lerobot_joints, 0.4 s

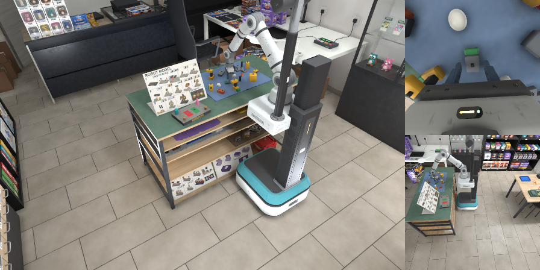R joints -6 40 107 0 33 -63, 577 54 39, 0 0 -100, 94 -35 0, 52. Torso joints 500. Base. Camera -994 1189 1120, 66 -36 -65, -51 -86 -4
{"j1.pos": -6.0, "j2.pos": 40.0, "j3.pos": 106.9, "j4.pos": -0.1, "j5.pos": 33.2, "j6.pos": -63.5, "grip.pos": 47, "t1.pos": 499.8, "forward.pos": 0.0, "left.pos": 0.0, "turn_left.pos": 0.0}

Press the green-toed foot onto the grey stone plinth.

{"j1.pos": -6.0, "j2.pos": 42.0, "j3.pos": 106.8, "j4.pos": -0.1, "j5.pos": 31.1, "j6.pos": -63.5, "grip.pos": 47, "t1.pos": 499.9, "forward.pos": 0.2, "left.pos": 0.0, "turn_left.pos": 0.0}
